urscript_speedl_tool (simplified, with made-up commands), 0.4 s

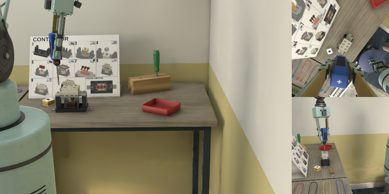R -376 384 1787, -16 98 -7, 39 0 -92, 41. Base. Camera 637, -1 31 95, 100 2 0

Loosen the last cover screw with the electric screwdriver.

speedl(in_tool([-0.012, -0.006, 0.003, 0.00, 0.00, 0.00]), a=5)
rq_move(219)
set_base([0.000, 0.000, 0.000])
